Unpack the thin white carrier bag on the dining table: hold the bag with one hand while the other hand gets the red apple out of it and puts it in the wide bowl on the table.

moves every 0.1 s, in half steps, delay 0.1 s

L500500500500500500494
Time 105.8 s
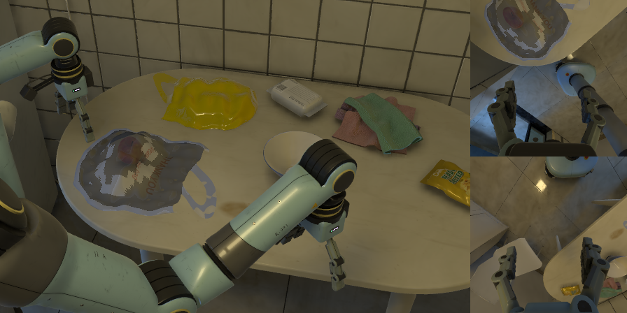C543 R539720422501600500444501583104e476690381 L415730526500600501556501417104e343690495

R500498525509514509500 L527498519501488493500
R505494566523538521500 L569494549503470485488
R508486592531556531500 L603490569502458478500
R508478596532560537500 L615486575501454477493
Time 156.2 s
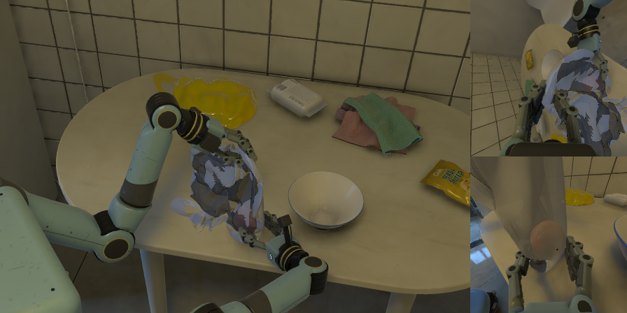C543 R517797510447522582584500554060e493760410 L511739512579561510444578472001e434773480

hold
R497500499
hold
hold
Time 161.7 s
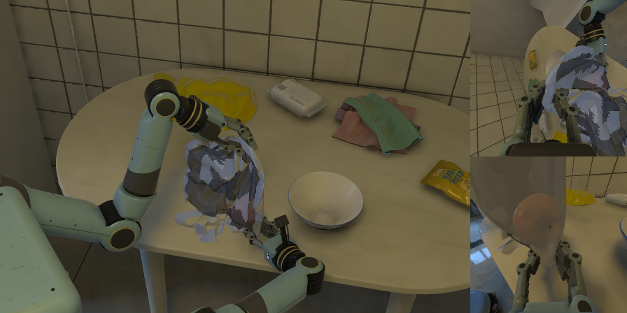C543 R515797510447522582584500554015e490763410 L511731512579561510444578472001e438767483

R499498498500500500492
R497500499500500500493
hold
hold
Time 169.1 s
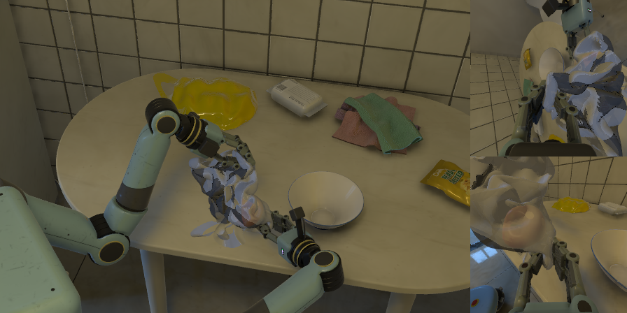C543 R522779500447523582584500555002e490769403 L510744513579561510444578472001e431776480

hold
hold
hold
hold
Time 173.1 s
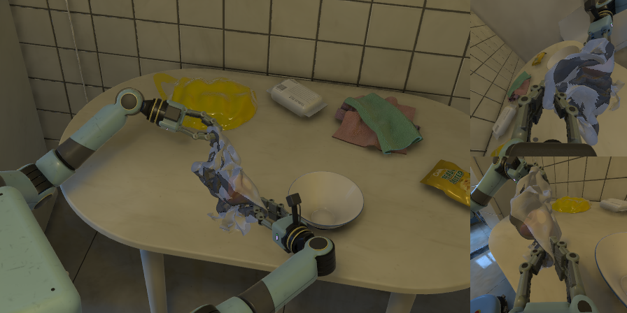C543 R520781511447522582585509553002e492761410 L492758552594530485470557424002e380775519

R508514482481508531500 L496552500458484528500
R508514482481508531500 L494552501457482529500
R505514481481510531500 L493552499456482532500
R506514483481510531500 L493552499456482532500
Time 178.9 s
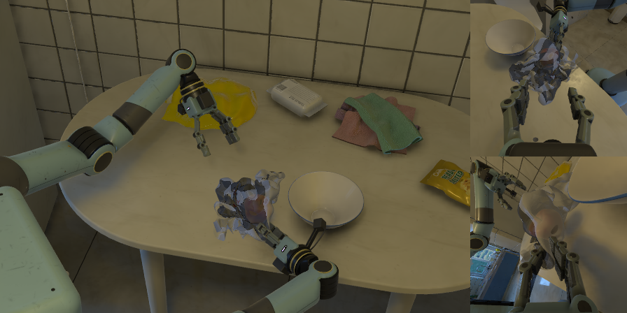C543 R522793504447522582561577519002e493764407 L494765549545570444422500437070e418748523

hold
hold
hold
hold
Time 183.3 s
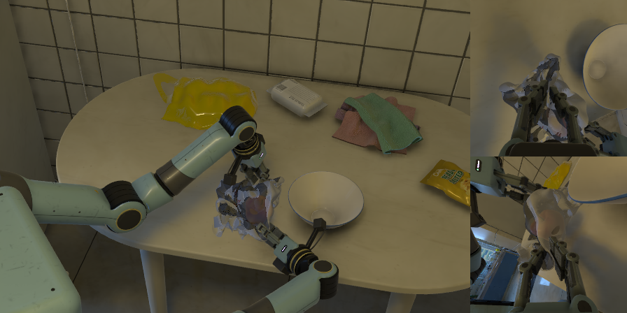C543 R522793504447522582561577519002e493764407 L519782539526594521583489446003e441759489

hold
hold
hold
hold
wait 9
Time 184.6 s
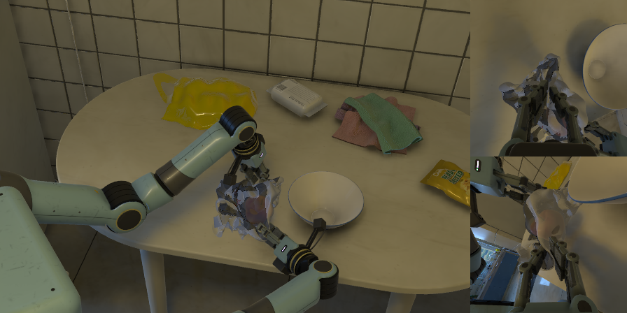C543 R522793504447522582561577519002e493764407 L519782539526594521583489446003e441759489

hold
hold
hold
hold
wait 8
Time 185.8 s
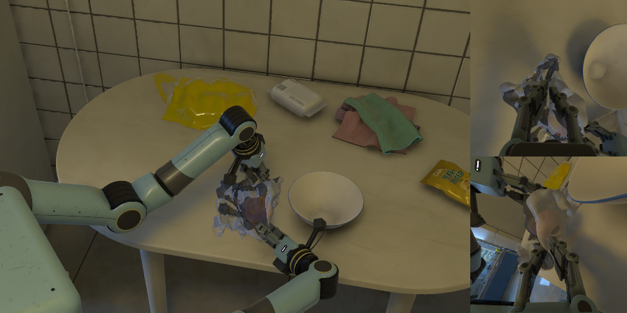C543 R522793504447522582561577519002e493764407 L519782539526594521583489446003e441759489

hold
hold
hold
hold
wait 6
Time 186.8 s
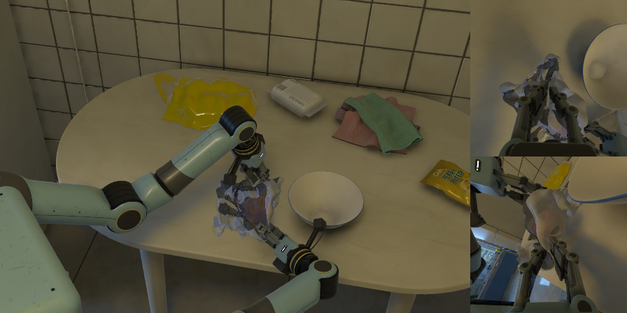C543 R522793504447522582561577519002e493764407 L519782539526594521583489446003e441759489

hold
hold
hold
hold
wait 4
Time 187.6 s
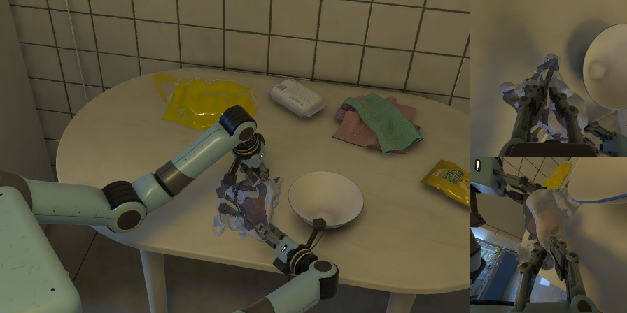C543 R522793504447522582561577519002e493764407 L519782539526594521583489446003e441759489

hold
hold
hold
hold
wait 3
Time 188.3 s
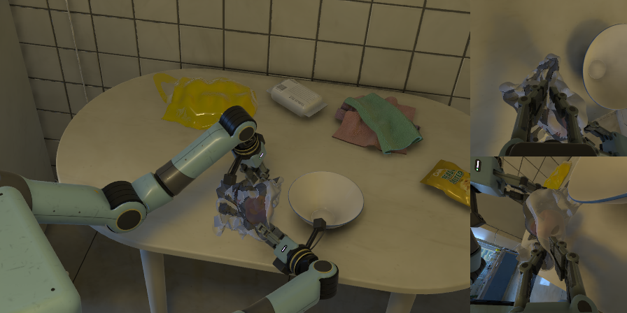C543 R522793504447522582561577519002e493764407 L519782539526594521583489446003e441759489

R499496498503500498500 L497498499500498500500
R500490500508498489500 L491494500495488496500
R500484500512494480500 L482490501488478491500
R500478500515492473500 L478488501484472488500
R500476500516492471500 L475490500484472488500
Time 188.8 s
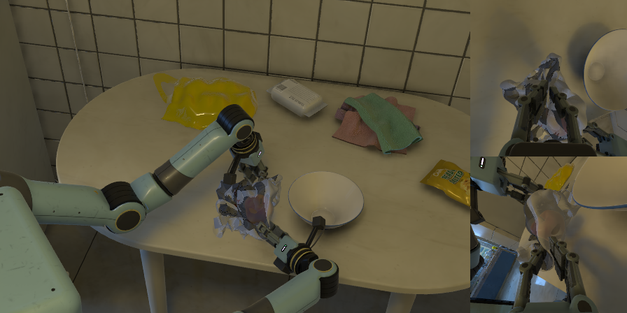C543 R522791504447523581566571523002e493764406 L518781539527594520587485453003e440760490

R500478500515492473500 L477488499484472488500
R500478500515492473500 L477490499482472489500
R501474502517492472500 L478488501482472489500
R500472500515492473500 L479488500485472490500
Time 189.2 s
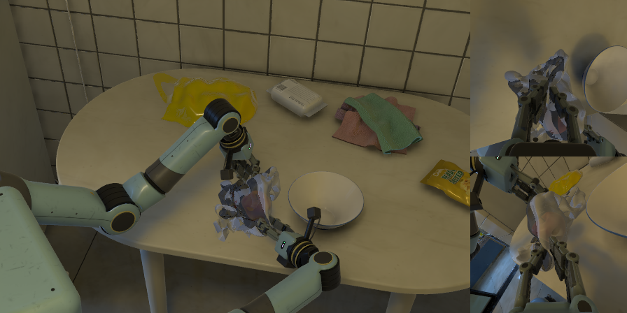C543 R522787504447526581577554533002e492765407 L513779539532594515592472474003e436764492

R500470500512492477500 L481488499483474491500
R499470498512492480500 L481488499483478494500
R500468500510492481500 L481488499484480495500
R500468500508494482500 L483488498484478495500
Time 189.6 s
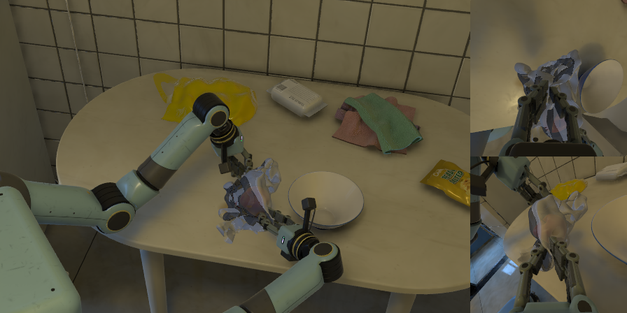C543 R523782505447529580583537542002e492765407 L509776539536593510593465494003e432766495

R499464498507494480500 L482490496484478495500
R497466499509492479500 L483490498484480495500
R497464499510492481500 L483488498484480495500
R499466498508492482500 L483486498483478494500
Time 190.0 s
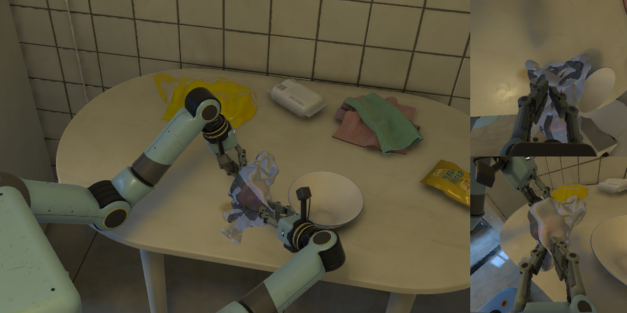C543 R523775505448533579586522547002e491764408 L506774538538592505592462513002e430767498

R499466498508492482500 L484488495483478494500
R500468500508492482500 L483488498485480494500
R500478500 L490492499
L496496500497496499500
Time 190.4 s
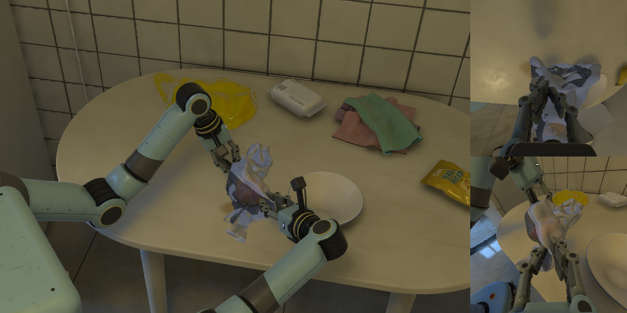C543 R523769505449536578585508552002e492762409 L502772538542591500587460531001e426768501

L499500498498500501500
R499498498500500500500
hold
hold
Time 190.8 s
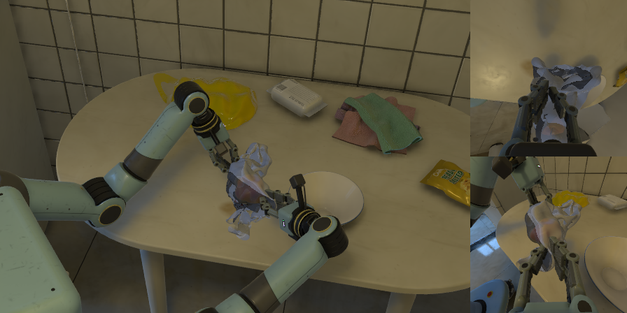C543 R523768505449537578585506552002e492762409 L502772538542591499586461533002e426768501

hold
hold
hold
hold
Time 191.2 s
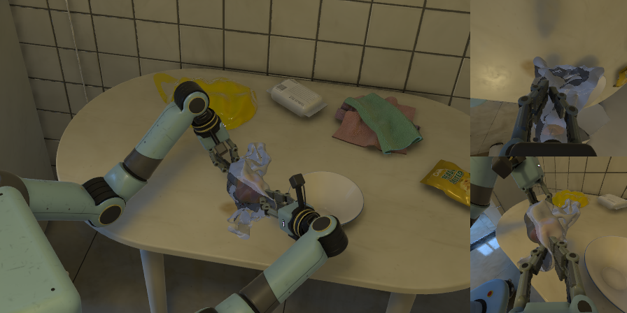C543 R523768505449537578585506552002e492762409 L502772538542591499586461533002e426768501

hold
hold
R501494497494500494500 L504504495501508497500
R503490494486500492500 L509512491503516496500
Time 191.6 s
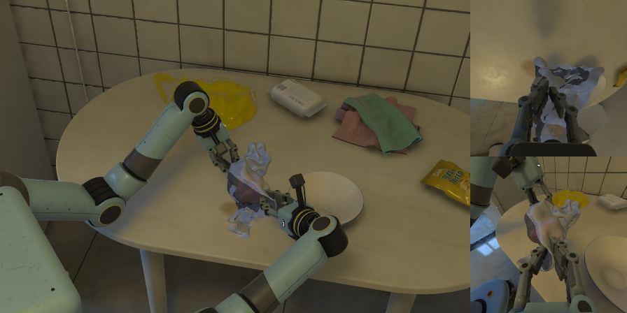C543 R523768505449537578585506552002e492762409 L502772538542591499586461533002e426768501

R505488493482500489500 L509516488504520495500
R505490493482500489500 L508516486504520495500
R505488493482500487500 L508516486504520495500
R503488494482500487500 L510514485503520496500
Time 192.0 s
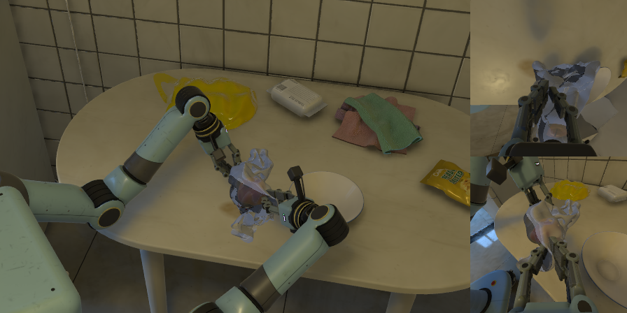C543 R524766503453549573586506551002e492760411 L504775536544590496588458521002e425770500

R503488494482500489500 L510516485503518496500
R505488493482502489500 L512516484504518495500
R505490493482502487500 L512516484503520494500
R505488493482502487500 L513514482505520493500
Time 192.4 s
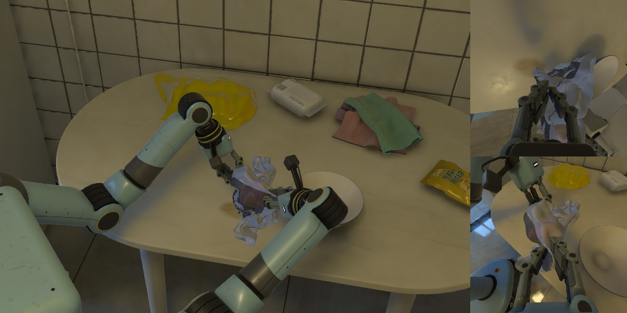C543 R525765502458562566587506549002e493755414 L506778533545589492589455508002e425771498

R505490493480502488500 L514516481506520494495
R504490491480502488500 L515518478508520493500
R506490490479500487500 L516516480507520492500
R505490493479502487500 L513516479507520492500
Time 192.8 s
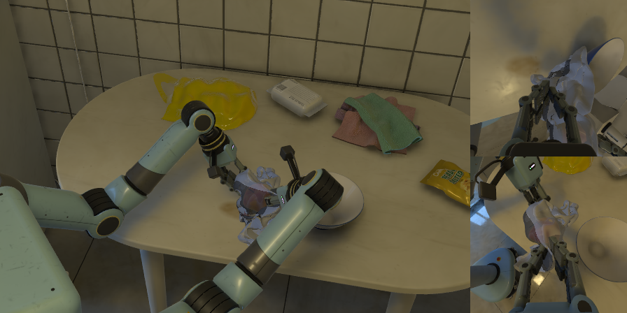C543 R526763500466575557588505547002e492751417 L509782529548587489587451493000e425773496

R503490494482502489500 L513514482506516494500
L508508489
hold
hold
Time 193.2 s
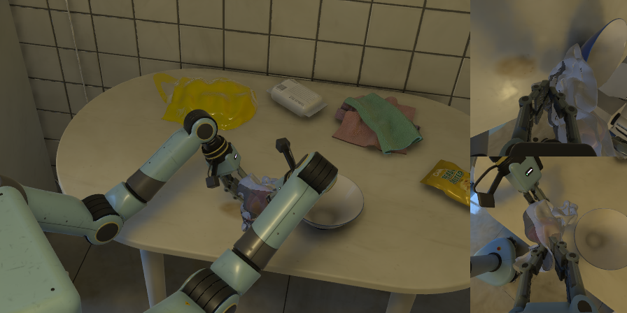C543 R527761499472583548589504545002e492746420 L512785526550586487584448482000e425774493

R499498498
hold
hold
hold
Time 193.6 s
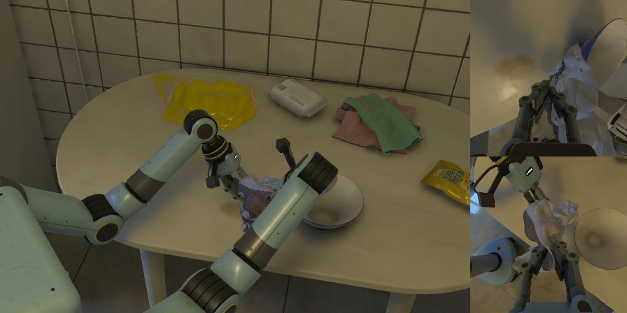C543 R527761499472583548589504545002e492746420 L512785526550586487584448482000e425774493

hold
hold
hold
hold
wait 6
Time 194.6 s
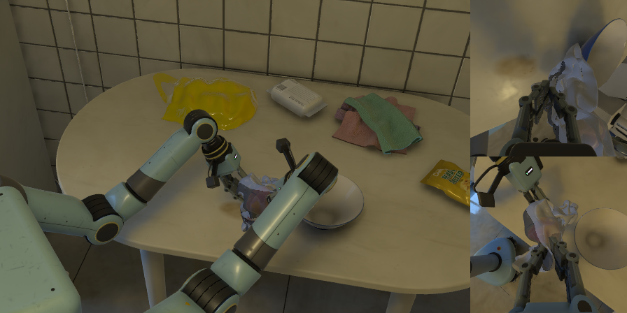C543 R528761499472583548589504545002e492746420 L512785526550586487584448482000e425774493

hold
hold
hold
hold
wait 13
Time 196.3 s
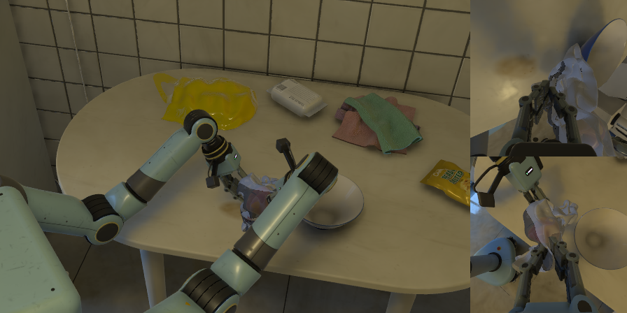C543 R527761499472583548589504545002e492746420 L512785526550586487584448482000e425774493

hold
hold
hold
hold
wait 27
